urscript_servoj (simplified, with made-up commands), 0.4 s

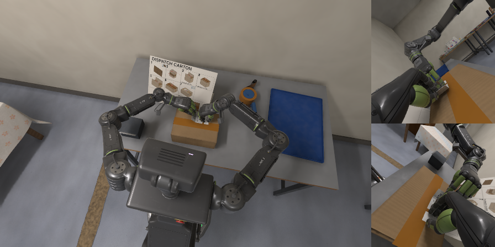R joints 87 36 -92 90 109 -62 -42, 474 -78 926, -3 -10 -99, -2 99 -10, 12, tips 15 32 125, 21 59 125, 4 60 125, -12 62 121, -28 64 110. L joints 68 36 -79 80 -35 51 96, 490 6 947, -2 -59 -81, 9 80 -59, 0, tips 15 -40 124, 21 -52 125, 4 -51 125, -12 -47 120, -28 -49 109. Torso joints 412. Base. Camera -63 -71 1977, 42 9 -90, 20 -98 0
right: servoj([1.5106, 0.6240, -1.6097, 1.5710, 1.8988, -1.0859, -0.7332])
right: rq_move(222)
right: set_thumb([0.015, 0.032, 0.125])
right: set_index([0.021, 0.059, 0.125])
right: set_middle([0.004, 0.060, 0.125])
right: set_ring([-0.012, 0.062, 0.121])
right: set_little([-0.028, 0.064, 0.110])
left: servoj([1.1933, 0.6266, -1.3743, 1.4010, -0.6120, 0.8942, 1.6671])
left: rq_move(255)
left: set_thumb([0.015, -0.040, 0.124])
left: set_index([0.021, -0.052, 0.125])
left: set_middle([0.004, -0.051, 0.125])
left: set_ring([-0.012, -0.047, 0.120])
left: set_little([-0.028, -0.049, 0.109])
set_torso([0.412])
set_base([0.000, 0.000, 0.0000])

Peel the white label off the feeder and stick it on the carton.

right: servoj([1.5035, 0.6216, -1.6179, 1.5657, 1.8922, -1.0864, -0.7346])
right: rq_move(211)
right: set_index([0.021, 0.066, 0.126])
right: set_middle([0.004, 0.064, 0.126])
right: set_little([-0.027, 0.065, 0.109])
left: servoj([1.2125, 0.6259, -1.3917, 1.3996, -0.6287, 0.8969, 1.6921])
left: rq_move(221)
left: set_thumb([0.015, -0.030, 0.123])
left: set_index([0.021, -0.063, 0.125])
left: set_middle([0.004, -0.061, 0.126])
left: set_ring([-0.012, -0.059, 0.120])
left: set_little([-0.029, -0.063, 0.110])
set_base([0.000, 0.000, 0.0004])
